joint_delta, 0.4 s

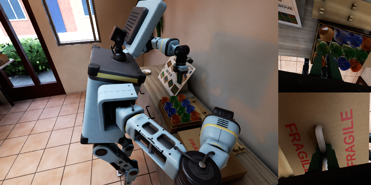R joints 103 69 -90 111 86 -86 -46, 434 -366 78, 0 0 -100, -100 3 0, 11. L joints 128 24 -98 96 -69 81 69, 469 50 223, -1 -14 -99, -3 -99 14, 12. Torso joints 467. Base. Camera 20 -683 689, 18 81 -56, 97 -23 -3

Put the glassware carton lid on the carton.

R538501535503539440500489 L508564489546510476649500 B500500500
